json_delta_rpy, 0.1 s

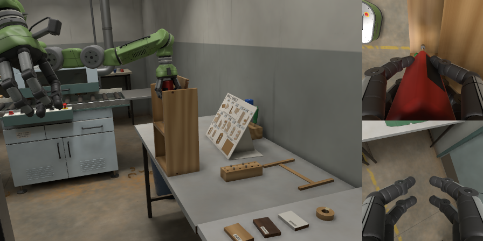R 578 -546 523, 41 -29 -87, 2 -95 33, 21, tips 19 -19 147, 18 19 147, -18 19 147, -18 -18 147. L 707 267 360, 6 -8 -99, 92 38 2, 22, tips 20 17 144, 18 -20 145, -18 -16 144, -18 15 144. Base. Camera 872 -1065 640, -8 96 -28, 100 7 -4

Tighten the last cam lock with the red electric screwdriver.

{"left": {"grip": 0.05}}
